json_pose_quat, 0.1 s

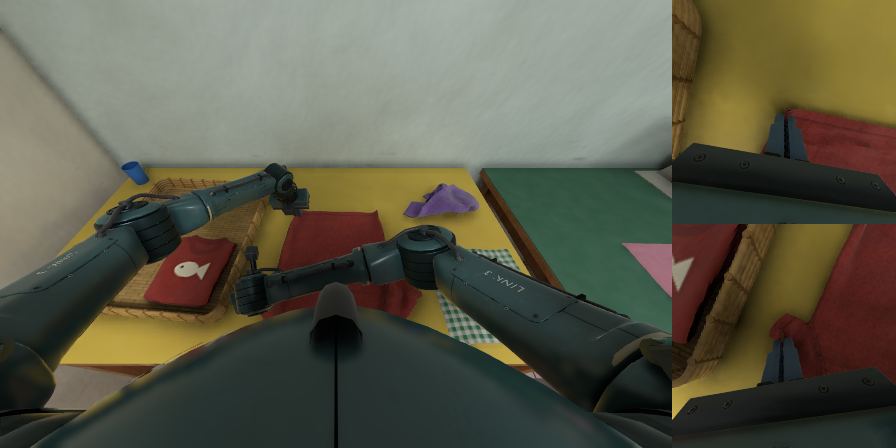R 356 194 19, 41 24 -88, 50 -87 0, 3. L 630 130 25, 31 -8 -95, -4 -100 8, 3. Base. Head 0 50. Camera 106 0 589, 64 0 -77, 0 -100 0
{"right": {"position": [0.356, 0.194, 0.019], "rotation": [0.065, -0.937, -0.250, -0.237], "gripper": 0.003}, "left": {"position": [0.630, 0.130, 0.025], "rotation": [0.040, 0.987, -0.012, 0.158], "gripper": 0.003}, "base": [0.000, 0.000, 0.000], "head": [0.000, 0.873]}

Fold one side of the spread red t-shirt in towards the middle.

{"right": {"position": [0.355, 0.192, 0.027], "rotation": [0.062, -0.942, -0.233, -0.234], "gripper": 0.000}, "left": {"position": [0.630, 0.129, 0.030], "rotation": [0.039, 0.987, -0.012, 0.158], "gripper": 0.000}}
